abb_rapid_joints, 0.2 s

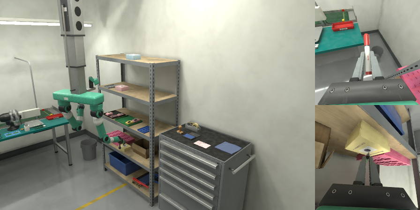R joints 11 6 66 -140 29 130, 461 -215 88, 77 16 -62, -20 98 0, 9. L joints -3 20 144 132 112 19, 359 347 449, 53 66 -54, 81 -59 7, 15. Torso joints 116. Base. Camera -1748 -1531 1390, 89 35 -30, 37 -93 1
T_ROB_R: MoveAbsJ [11.3,6.0,66.5,-140.4,28.8,129.6], vmax, fine, tool0;
T_ROB_R: g_MoveTo 8.5;
T_ROB_L: MoveAbsJ [-3.1,19.7,144.1,132.2,112.4,19.3], vmax, fine, tool0;
T_ROB_L: g_MoveTo 15.4;
Set_torso [116.1];
Set_base [0.0,0.0,0.0];

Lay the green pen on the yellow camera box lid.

T_ROB_R: MoveAbsJ [11.4,6.7,62.7,-136.7,26.2,125.6], vmax, fine, tool0;
T_ROB_R: g_MoveTo 0.0;
T_ROB_L: g_MoveTo 0.3;
